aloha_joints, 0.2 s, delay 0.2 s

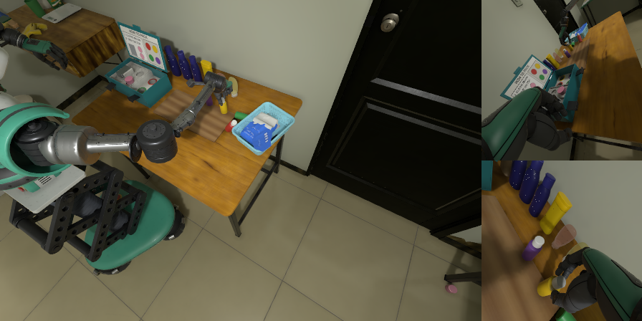R joints 87 63 -82 73 98 -46 -21, 642 -388 802, 1 1 -100, 91 41 1, 27, tips 15 26 124, 24 67 126, 6 68 126, -10 40 66, -22 39 60. L joints 49 111 -45 115 147 -53 -70, 415 349 922, 9 -14 -99, -49 86 -17, 22, tips 15 -29 125, 21 -65 125, 4 -65 126, -13 -66 122, -28 -68 109. Torso joints 171. Base. Camera 31 -874 1528, 42 30 -86, 47 -88 -7
[0.864, 1.935, -0.786, 2.010, 2.566, -0.924, -1.227, 0.22, 0.015, -0.029, 0.125, 0.021, -0.065, 0.125, 0.004, -0.065, 0.126, -0.013, -0.066, 0.122, -0.028, -0.068, 0.109, 1.517, 1.103, -1.429, 1.267, 1.704, -0.809, -0.358, 0.28, 0.015, 0.026, 0.124, 0.024, 0.067, 0.126, 0.006, 0.068, 0.126, -0.010, 0.040, 0.066, -0.022, 0.039, 0.060, 0.171, 0.000, 0.000, 0.000]

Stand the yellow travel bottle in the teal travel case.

[0.864, 1.934, -0.786, 2.010, 2.565, -0.924, -1.227, 0.23, 0.015, -0.029, 0.125, 0.021, -0.065, 0.125, 0.004, -0.065, 0.126, -0.013, -0.065, 0.122, -0.028, -0.068, 0.109, 1.517, 1.103, -1.429, 1.267, 1.704, -0.809, -0.358, 0.18, 0.015, 0.030, 0.124, 0.024, 0.062, 0.126, 0.006, 0.064, 0.125, -0.010, 0.040, 0.067, -0.021, 0.040, 0.060, 0.171, 0.000, 0.000, 0.000]
